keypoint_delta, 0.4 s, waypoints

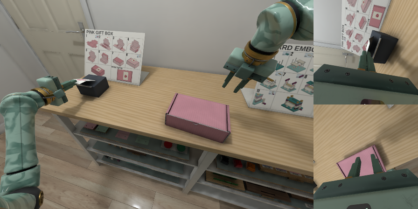R 268 232 354, 3 96 29, 80 15 -58, 30. L -391 290 475, 24 16 96, -3 99 -16, 0. Base. Head 20 42. Camera 408, 0 67 74, 100 0 0

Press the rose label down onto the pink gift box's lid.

R500501501 L582386497510509495511500498 B500500500
